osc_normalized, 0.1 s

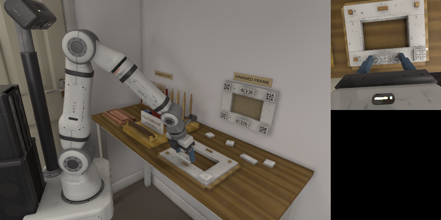R 482 -36 70, 35 17 -92, 42 -91 -1, 75. Base. Camera 184 -736 564, 26 89 -36, 96 -28 2

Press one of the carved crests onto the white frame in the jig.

[-0.003, -0.003, -0.002, 0.000, 0.000, 0.000, -0.20, 0.000, 0.000, 0.000]
